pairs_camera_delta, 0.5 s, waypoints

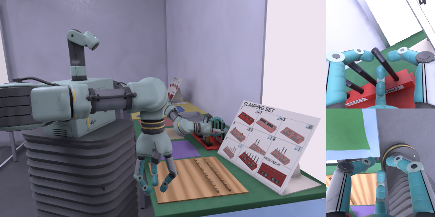R -20 202 633, 4 98 20, -91 -5 41, 25, tips 0 -21 147, 18 11 147, -18 10 147. L 339 108 1310, 99 3 16, 15 19 -97, 27, tips 0 22 133, 19 -11 133, -18 -11 132. Base. Camera 486, -3 -98 -20

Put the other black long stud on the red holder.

R: position x=+0 y=+0 z=+0 grip=+1 thumb thumb_x=+0 thumb_y=+0 thumb_z=+0 index index_x=+1 index_y=+0 index_z=+0 middle middle_x=+0 middle_y=+0 middle_z=+0 | L: position x=-13 y=-17 z=-5 rotation rx=+0.0 ry=+0.0 rz=-0.1 grip=+1 thumb thumb_x=+0 thumb_y=+1 thumb_z=+0 index index_x=+1 index_y=+0 index_z=+0 middle middle_x=-1 middle_y=-1 middle_z=+1 | base forward=+0 left=+0 turn_left=+0.0
